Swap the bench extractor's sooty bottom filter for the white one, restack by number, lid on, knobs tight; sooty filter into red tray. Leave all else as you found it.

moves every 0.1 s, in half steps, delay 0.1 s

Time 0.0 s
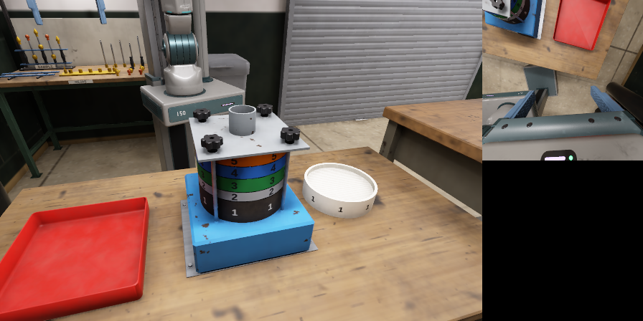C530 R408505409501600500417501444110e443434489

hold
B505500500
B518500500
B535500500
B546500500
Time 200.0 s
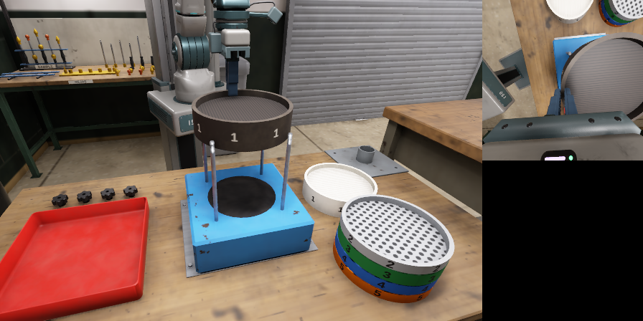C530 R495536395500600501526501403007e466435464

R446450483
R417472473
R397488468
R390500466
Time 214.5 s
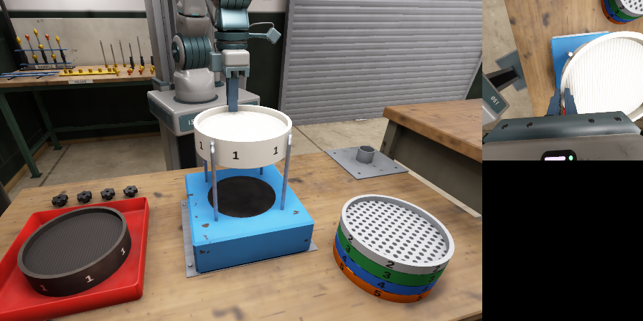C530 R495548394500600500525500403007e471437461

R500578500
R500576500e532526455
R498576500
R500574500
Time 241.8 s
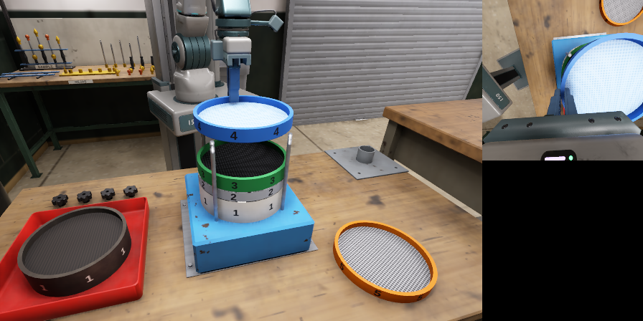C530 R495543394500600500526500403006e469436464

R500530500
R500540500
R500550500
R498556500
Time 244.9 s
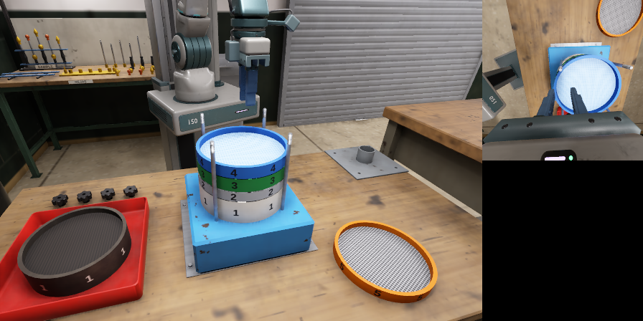C530 R506541389500600500533500405030e475438458

R609528448500488500500
R603546449500486500500
R597560453500486500500
R592572456500488498500
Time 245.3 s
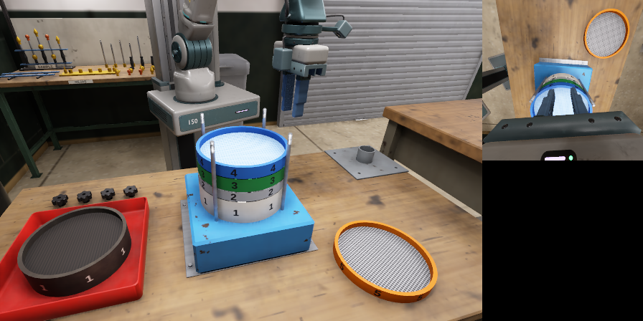C530 R529545378499600501542501409030e489448445

R582582459498488499500
R575592463498486499500e562578451
R566600469500486498500e559582454
R557608473500486498500
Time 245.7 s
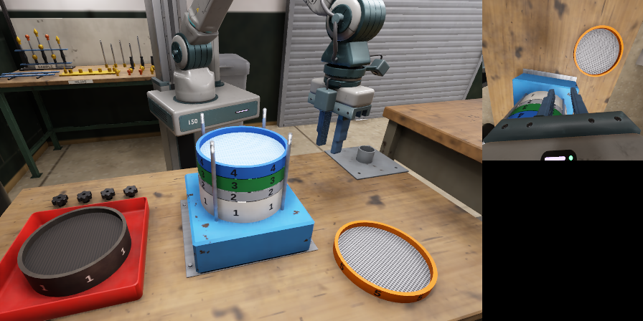C530 R547562370499600500550501413030e502463433

R546614476498488499500
R536618481498488500500
R525614485500488500500
R514604490500488498500
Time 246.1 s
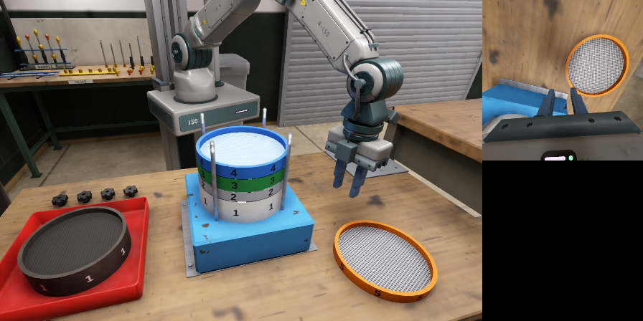C530 R557582365500600500557500418030e512482424

R507580494498490499500
R502552500
R500526502500498500500
hold
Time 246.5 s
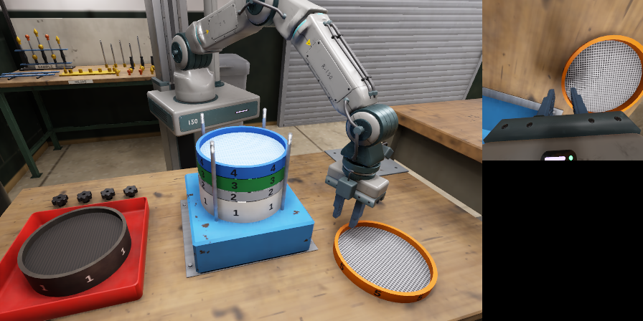C530 R560603363500600500563500423030e515494420

R500500498
hold
R500500500
hold
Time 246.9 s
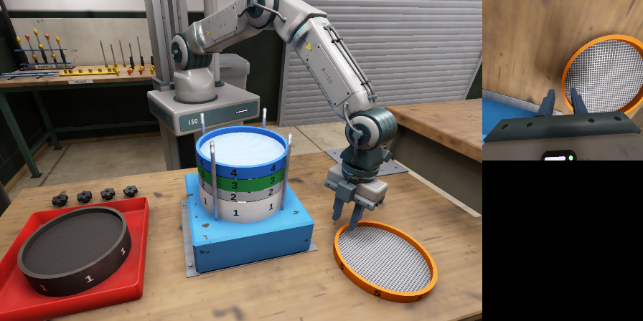C530 R560604363500600500564500423030e515495419

hold
R500518500
R500534500
R500532500
R500516498
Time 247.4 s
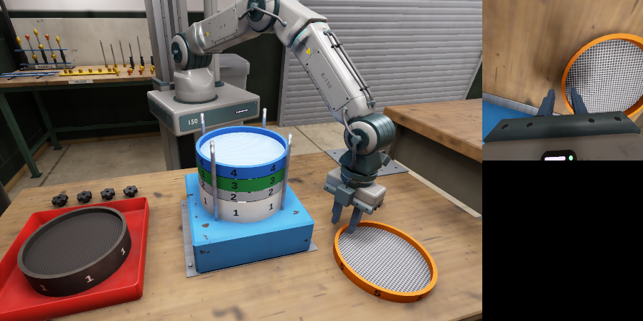C530 R560608363500600500564501423030e516497418

R500504498
R500502500
R500500502500500500470
hold
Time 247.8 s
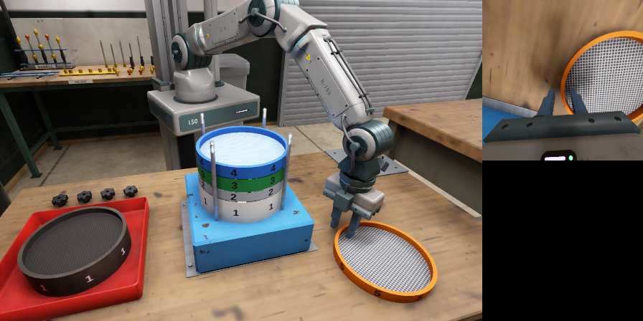C530 R560610363500600500563500423030e516499418

hold
R500500498
hold
hold
hold
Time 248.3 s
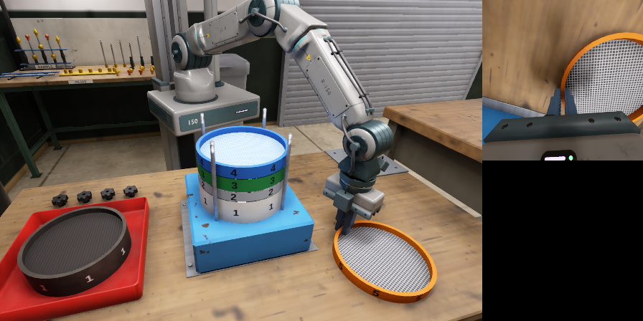C530 R560610363500600500564500423006e516499418

R500480500
R500456500
R500422500498504499500
R496396501498508499500
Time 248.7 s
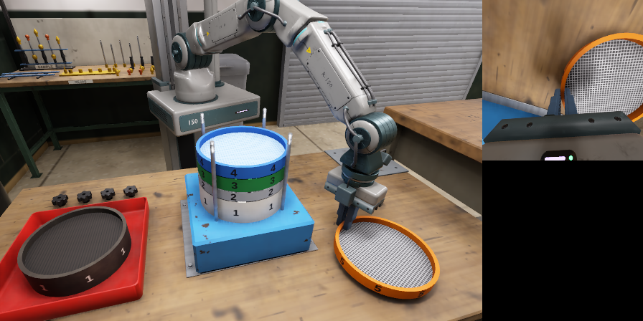C530 R560606363499600501563501423006e516496419

R495384503500510498500e485426531
R491384504500512500500
R485388506500512500500
R480388509500512498500
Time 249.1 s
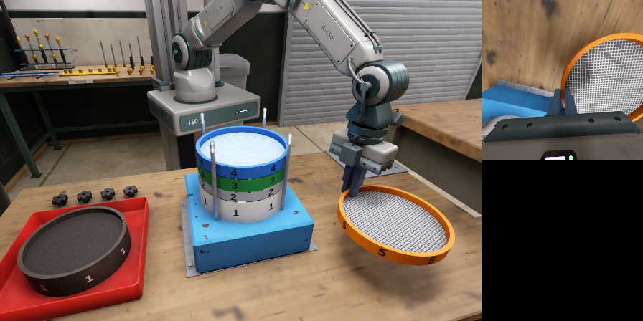C530 R559580364499600500557501418006e512482424

R472390511500510498500
R468390514498510500500
R459396518498510500500
R452400522500512500500
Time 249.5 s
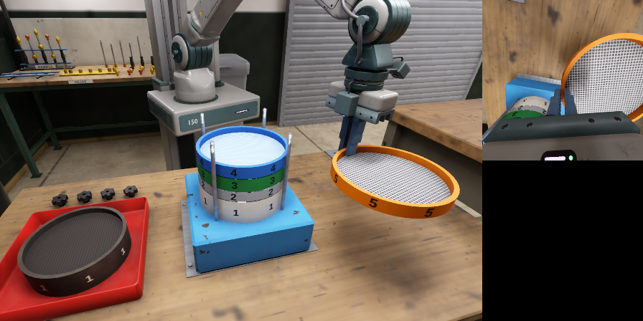C530 R553560366500600500551500414006e505467431

R443406527500512500500
R434414531500510500500
R423426538500510500500
R415438540500512498500
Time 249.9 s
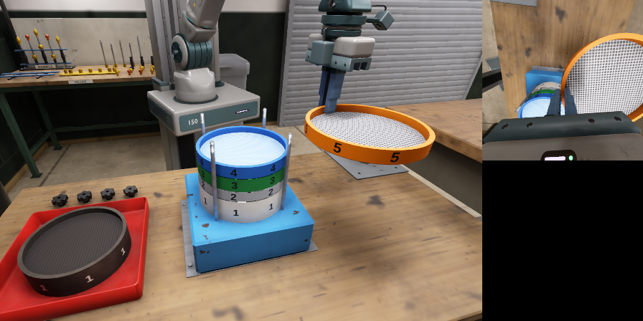C530 R539538373500600501543501410006e495453441

R408454544500512500500
R404468547498510500500
R401486548498510500500
R399500548500510500500
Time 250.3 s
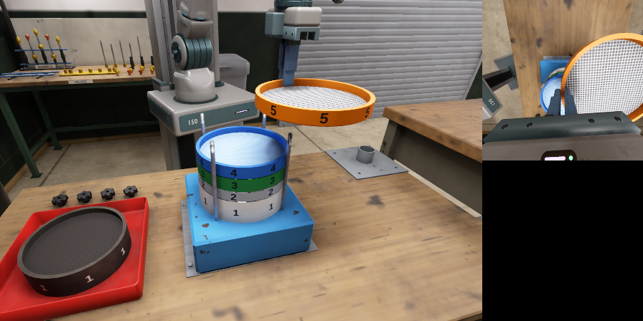C530 R519529383500600500535500406006e481442453

R400518546500510500500
R408532544500510500500
R428542535500510500500
R454544522498508500500
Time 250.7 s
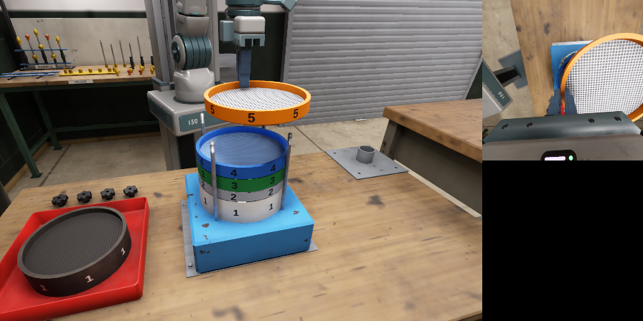C530 R499534392500600501528501404006e470436464

R478528512
R495508503
R500498500
hold
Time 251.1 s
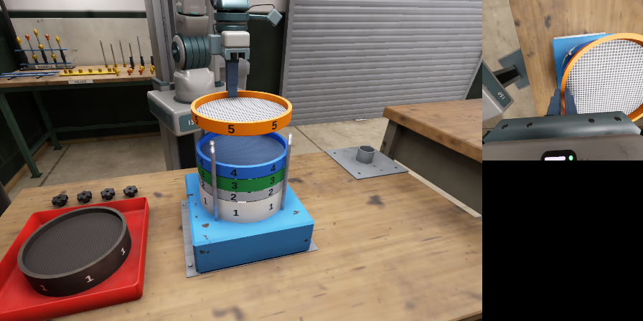C530 R495539395500600500525500403006e469435465

hold
R502508500
R504516499
R504520499
R502522500
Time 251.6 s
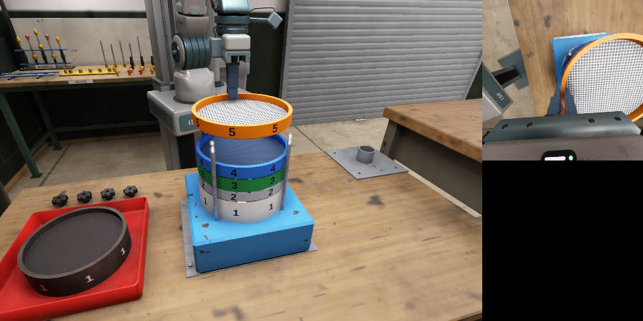C530 R495541394500600500525500403006e469436464

R500524500
R500528500
R500538500
R500544500e521510478
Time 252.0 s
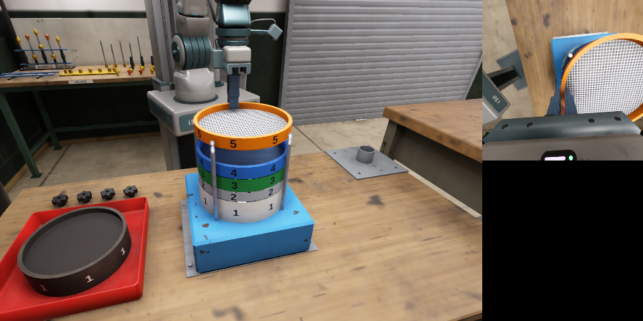C530 R495547394500600500525500403006e471437461

R500536500
R500522500
R498508500
hold
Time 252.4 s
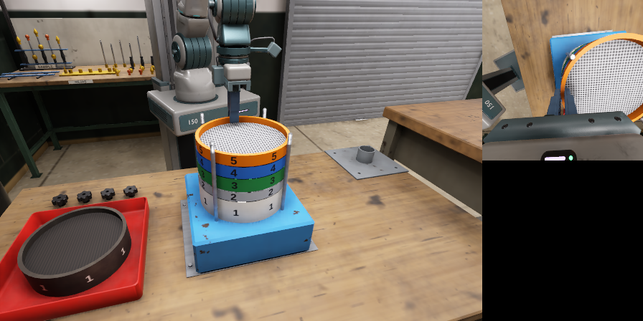C530 R495554394500600500525500403006e474438457

hold
R500502500500500500523
hold
hold
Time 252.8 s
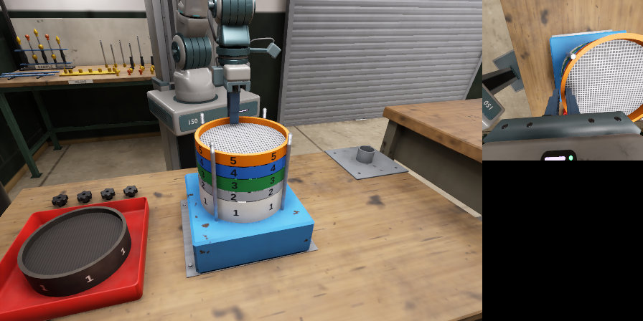C530 R495555394500600500525500403027e474438457

hold
R500496500
R500478500
R502458501
